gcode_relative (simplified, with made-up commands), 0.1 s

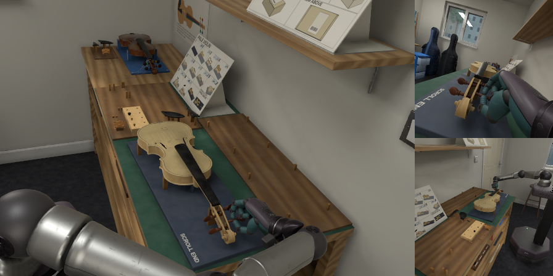R 546 118 64, -44 53 -73, -1 81 59, 0, tips 17 36 106, 19 53 108, 7 44 67, -10 41 60, -22 40 54. Base. Camera 158 -529 775, 35 78 -52, 93 -36 8

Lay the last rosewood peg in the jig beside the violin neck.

G91 G1 X-1.7 Y-0.3 Z0.0 A0.2 B-0.4 C0.0 S0.0
